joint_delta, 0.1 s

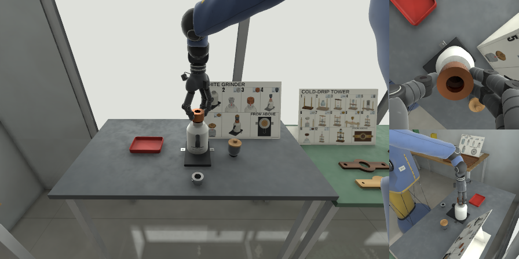R joints 137 23 -144 95 -55 39 -146, 831 -229 207, 0 1 -100, 50 -87 0, 47, tips 0 -35 176, 15 34 177, -15 34 178. Torso joints 507. Base. Camera 143 -28 583, 81 -22 -54, -27 -96 0

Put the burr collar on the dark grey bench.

R494516551485430501472485t500532488i500476493m500475492 B500500500
